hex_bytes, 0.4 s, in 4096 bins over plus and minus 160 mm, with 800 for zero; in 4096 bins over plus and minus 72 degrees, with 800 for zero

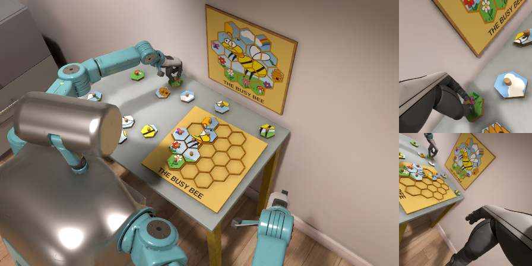R 147 912 383, 0 100 0, 40 0 92, 96, tips 15 -12 123, 21 106 124, 4 106 125. L -162 1069 1091, 0 100 0, -75 0 -66, 0, tips 16 -36 124, 17 -58 125, 7 -44 70. Base. Camera 1104, -4 80 60, 100 5 0

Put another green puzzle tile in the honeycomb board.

80080080080080080000080080080080080080080080080097A8F66118018008A4FFF8008008008008008008017FF7D4800800800
